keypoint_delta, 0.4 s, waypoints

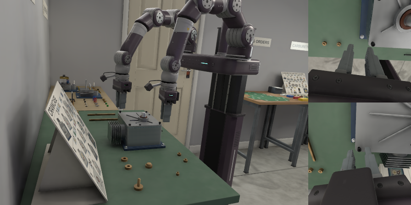R -137 287 1113, 1 100 1, 56 0 -83, 25. L 70 287 961, 0 100 1, -22 -1 97, 28. Base. Camera 426, 2 23 97, 100 -8 0

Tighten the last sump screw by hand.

R501510500500500496495500504 L492494514500500495498499504 B500500500
